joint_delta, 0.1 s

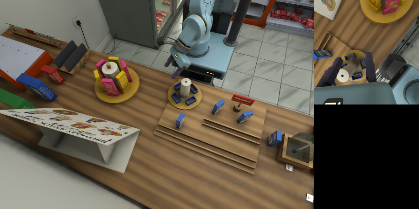R joints 19 -1 29 140 130 -40 115, 410 -33 1006, 42 -43 -80, -71 -70 0, 60. Torso joints 458. Base. Camera 888 171 1604, -42 -25 -87, -40 91 -7

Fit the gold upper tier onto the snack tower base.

R457497537504522489510500
